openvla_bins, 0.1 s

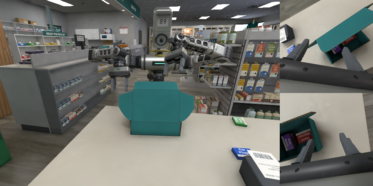R -112 -20 757, 0 100 -10, -98 1 18, 65. L 168 -111 712, -25 91 -35, -66 10 74, 85. Base. Camera 446, 0 -94 -35

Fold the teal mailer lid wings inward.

130 122 112 140 134 120 190 134 132 117 145 105 123 208 128 128 128
